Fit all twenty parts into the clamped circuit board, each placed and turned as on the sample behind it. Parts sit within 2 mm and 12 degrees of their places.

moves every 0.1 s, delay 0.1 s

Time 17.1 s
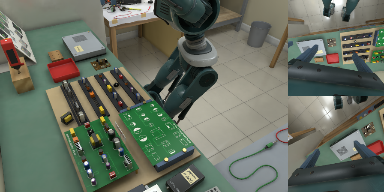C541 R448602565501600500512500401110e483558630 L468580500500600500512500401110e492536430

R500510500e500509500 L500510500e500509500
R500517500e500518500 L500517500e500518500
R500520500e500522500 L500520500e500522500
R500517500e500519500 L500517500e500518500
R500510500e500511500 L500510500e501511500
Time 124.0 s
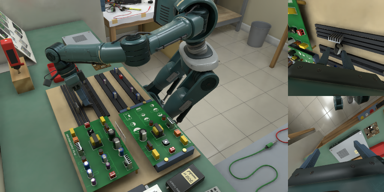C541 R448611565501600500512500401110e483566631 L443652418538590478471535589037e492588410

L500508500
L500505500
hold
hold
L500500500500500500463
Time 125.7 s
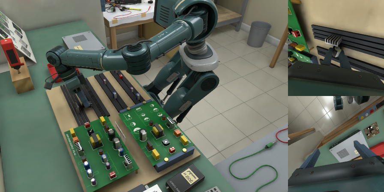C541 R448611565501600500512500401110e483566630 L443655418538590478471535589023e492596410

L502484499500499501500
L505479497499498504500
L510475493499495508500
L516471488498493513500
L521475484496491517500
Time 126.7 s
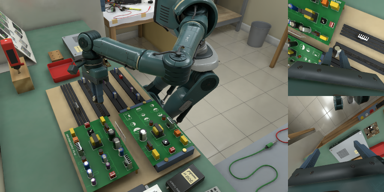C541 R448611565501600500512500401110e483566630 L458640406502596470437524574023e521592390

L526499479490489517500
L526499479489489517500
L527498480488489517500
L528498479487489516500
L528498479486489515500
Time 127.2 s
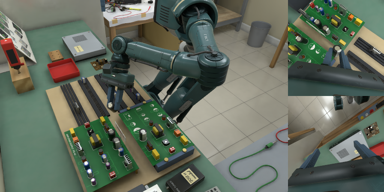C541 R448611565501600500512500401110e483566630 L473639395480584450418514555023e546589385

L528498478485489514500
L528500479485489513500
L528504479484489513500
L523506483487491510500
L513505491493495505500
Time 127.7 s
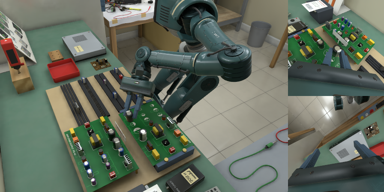C541 R448611565501600500512500401110e483566630 L488639384474560425407504535023e561586386

L505504496497498502500
L502504498
L502504498499499501500
L503504498498499501500
L503505498498499501500
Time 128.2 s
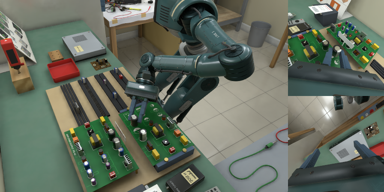C541 R448611565501600500512500401110e483566630 L490641382474556421405502532023e563585386

L503504498498499501500
Re500500500 L504504497498498501500e497496500
Re500501500 L504504497e494492499
L503505499499499501500e492490500
L502503500e494493500
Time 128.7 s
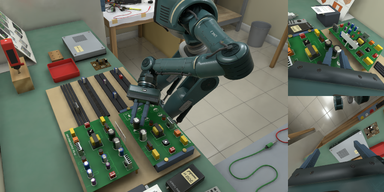C541 R448611565501600500512500401110e483566630 L492644381475552418405501530023e561584386

L502502500e495495501
L501501499e496495501
L500501500500500500500e498499500
L500501500e499500500
Le499499500
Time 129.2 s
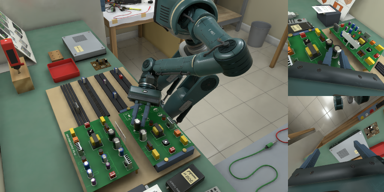C541 R448611565501600500512500401110e483566630 L493644381475551418404501530023e559581386

hold
hold
L501503500500499500500
L501505499500498500500
L500505499500498500500
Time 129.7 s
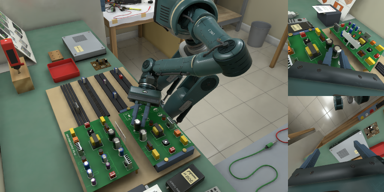C541 R448611565501600500512500401110e483566630 L493645381475551418404500529023e558581386

L500504500e494501500
L500504500e493498500
L501504500e494496500
L500502500e496496500
hold
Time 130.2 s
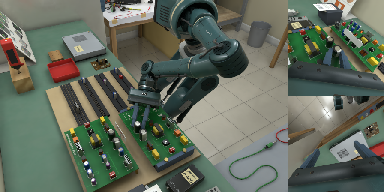C541 R448611565501600500512500401110e483566630 L493647380476551417404500528023e556581385

L500501500
hold
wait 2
L500502500500500500511
hold
hold
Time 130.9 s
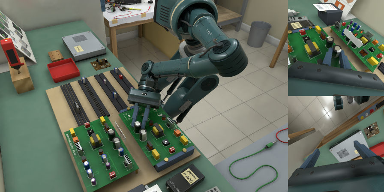C541 R448611565501600500512500401110e483566630 L493648381476551417404500528027e555581385

hold
L500498500
L500489501501502499500e500481502
L499478504502506499495e501461506
L496471510506513498500e506438515
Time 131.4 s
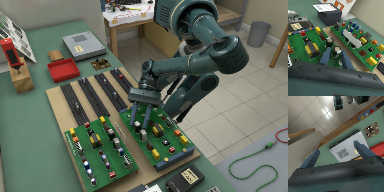C541 R448611565501600500512500401110e483566630 L493646381476551418404501529034e555578386

L496478510506514497500e510446516
L499490506e507473509
hold
hold
hold
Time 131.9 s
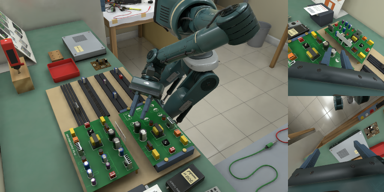C541 R448611565501600500512500401110e483566630 L491637384466557426410502543029e558559391

L501499501502503495500
L501499502505507489500
L501498507508514480500
L501498513510521472500
L501498521511526469500
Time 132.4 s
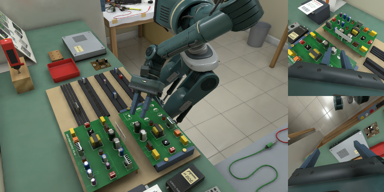C541 R448611565501600500512500401110e483566630 L492637386469570436419516556029e559552394

L502501528513530470500e488463524
L502503532514533472500e487469522
L502502535515535475500e489481515
L501502536516536478500e501504497
L501502536517538481500e507521483
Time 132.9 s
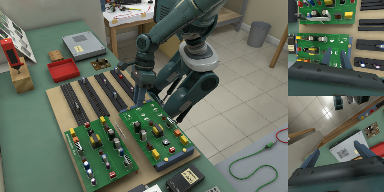C541 R448611565501600500512500401110e483566630 L492637400484592465469529591029e554535405

L502502537518539484500e505527480
L502501536516539487500
L501501534510539492500
L501503531505539497500
L500508527502538499500
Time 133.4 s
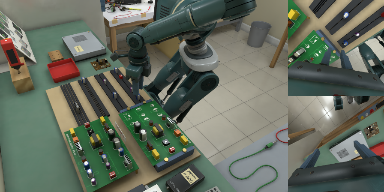C541 R448611565501600500512500401110e483566630 L493638419499600498541503591029e555546397

L500513521500537500500e485513492
L500515514500531500500e486510494
L500513508500523500500
L500509503500514501500
L500505501500506501500
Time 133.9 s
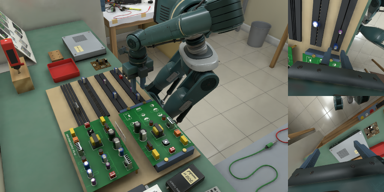C541 R448611565501600500512500401110e483566630 L493644428500600499586501552029e548553393

hold
hold
hold
L499505499
L499510499
L499515500
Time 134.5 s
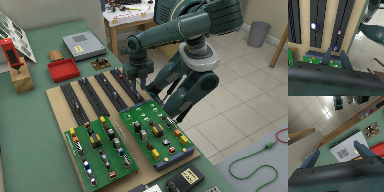C541 R448611565501600500512500401110e483566630 L493646429499600499588501547029e547554392

L499516500
L499514500500501500500
L500510500
L500506500
L499503500
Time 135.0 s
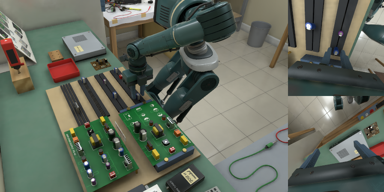C541 R448611565501600500512500401110e483566630 L493653429499600499589501546029e543558391

hold
L500500500
hold
L500500500500500500471
hold
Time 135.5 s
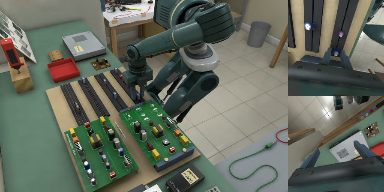C541 R448611565501600500512500401110e483566630 L492654429499600499589501546028e543559390

hold
hold
hold
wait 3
L500494500
L501487499
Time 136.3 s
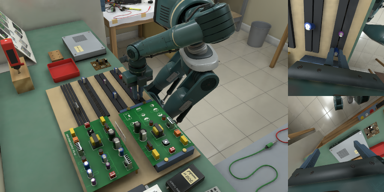C541 R448611565501600500512500401110e483566630 L492654429499600499589501546014e543559390

L505480494
L510477487e525480509
L518476476e535469518
L526476466e544467524
L531484459500499499500
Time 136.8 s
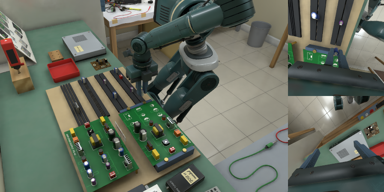C541 R448611565501600500512500401110e483566630 L498643421499600500589501546014e554550395

L533497455
L530510460
L524517469
L514514481499499500500
L506507491
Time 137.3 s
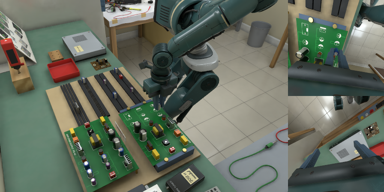C541 R448611565501600500512500401110e483566631 L513645401500600500588500547014e571543403

L501502497500500500500
hold
hold
hold
L500503500
L500505500
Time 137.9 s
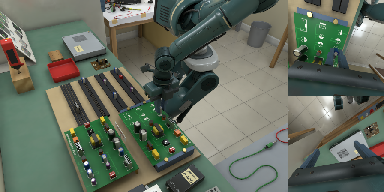C541 R448611565501600500512500401110e483566631 L514646400500600500588500548014e572543403

L500505500
L499503500
L499503500
L499504500
L500505500
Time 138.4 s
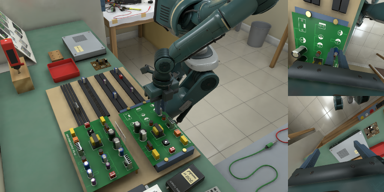C541 R448611565501600500512500401110e483566630 L514647400500600500588500548014e571544402

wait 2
L500503499
L500502499
L500502498
hold
L499502499
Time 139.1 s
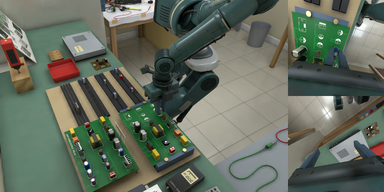C541 R448611565501600500512500401110e483566631 L514647400500600500588500548014e571544402

hold
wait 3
L500501500
hold
L500502501
hold
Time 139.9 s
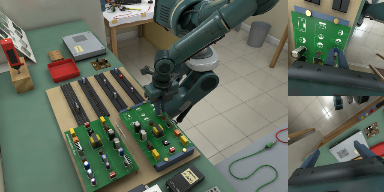C541 R448611565501600500512500401110e483566630 L514648400500600500588500548014e571544401

L500501500
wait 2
L500501500
L500502500500500500510
L500502500
hold
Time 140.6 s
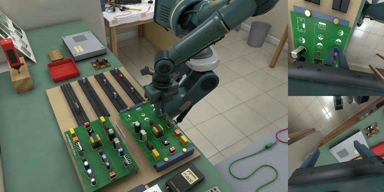C541 R448611565501600500512500401110e483566630 L514649400500600500588500548014e570545401

hold
L500498500
L500490500
L499481501500500500504
L496478507
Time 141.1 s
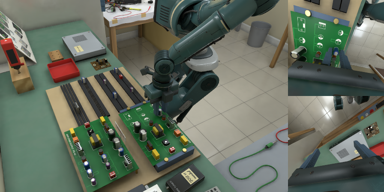C541 R448611565501600500512500401110e483566631 L513647400500600500588500548024e571544402

L491482516
L482490530
L475497542
L470500549e464510483
L469500551500500500500e456514482
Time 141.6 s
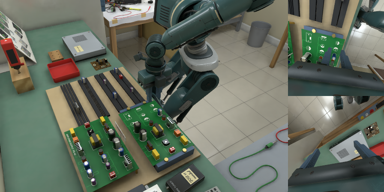C541 R448611565501600500512500401110e483566630 L506640412500600500588500548028e568543401

L470500549e452515484
L472500545e448508493
L471500546e440493507
L468500549
L467500552e432489527
